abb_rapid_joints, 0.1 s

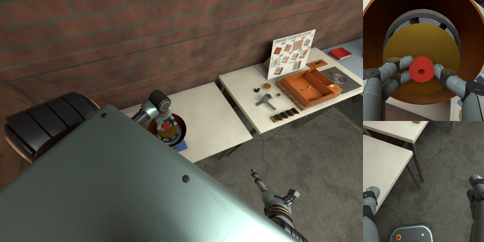R joints -45 -6 141 0 -50 89, 347 -228 312, 71 -1 -70, -7 -100 -6, 126, tips 0 -75 145, 12 74 147, -12 74 147. L joints -16 24 120 23 -101 6, 331 313 233, 0 -1 -100, -100 10 0, 26, tips 0 21 145, 12 -22 146, -12 -22 146. Torso joints 933. Base. Camera 104 40 916, 39 29 -87, 59 -81 0
T_ROB_R: MoveAbsJ [-45.4,-6.3,141.0,-0.4,-50.4,89.2], vmax, fine, tool0;
T_ROB_R: g_MoveTo 126.1;
T_ROB_R: Set_thumb [0.0,-75.3,145.4];
T_ROB_R: Set_index [11.5,74.2,147.1];
T_ROB_R: Set_middle [-11.5,74.3,147.0];
T_ROB_L: MoveAbsJ [-15.7,23.6,119.7,23.3,-101.4,6.1], vmax, fine, tool0;
T_ROB_L: g_MoveTo 26.0;
T_ROB_L: Set_thumb [0.0,21.1,144.7];
T_ROB_L: Set_index [11.5,-22.1,146.1];
T_ROB_L: Set_middle [-11.5,-21.8,145.8];
Set_torso [932.6];
Set_base [0.0,0.0,0.0];

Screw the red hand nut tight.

T_ROB_R: MoveAbsJ [-45.4,-6.2,141.0,-0.4,-50.3,89.3], vmax, fine, tool0;
T_ROB_R: Set_thumb [0.0,-75.5,145.3];
T_ROB_R: Set_index [11.5,74.1,147.2];
T_ROB_R: Set_middle [-11.5,74.2,147.0];
T_ROB_L: MoveAbsJ [-15.7,23.7,119.5,23.6,-101.4,-22.6], vmax, fine, tool0;
T_ROB_L: g_MoveTo 11.5;
T_ROB_L: Set_thumb [0.0,-0.1,135.8];
T_ROB_L: Set_index [11.5,-4.4,140.4];
T_ROB_L: Set_middle [-11.5,-4.7,140.0];
